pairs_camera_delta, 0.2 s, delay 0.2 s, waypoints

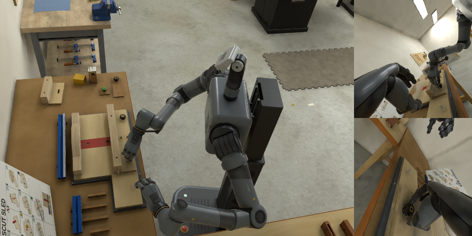R -241 191 1723, -44 61 66, -19 66 -73, 15, tips 13 23 124, 25 64 124, 6 45 63, -14 43 56. L -123 294 1433, -41 8 91, 35 93 7, 42, tips 16 -18 124, 26 -76 125, 6 -76 125, -15 -75 121. Base. Camera 1454, 8 -69 -72

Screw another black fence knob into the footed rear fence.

R: position x=+1 y=+0 z=+0 rotation rx=+0.0 ry=+0.3 rz=+0.3 grip=+5 thumb thumb_x=+0 thumb_y=-4 thumb_z=+0 index index_x=+0 index_y=+4 index_z=+0 middle middle_x=+0 middle_y=+0 middle_z=+0 ring ring_x=+0 ring_y=-1 ring_z=+0 | L: position x=+1 y=+0 z=+0 grip=+1 thumb thumb_x=+0 thumb_y=-1 thumb_z=+0 index index_x=+0 index_y=+0 index_z=+0 ring ring_x=+0 ring_y=+0 ring_z=+0 | base forward=+0 left=+0 turn_left=+0.0
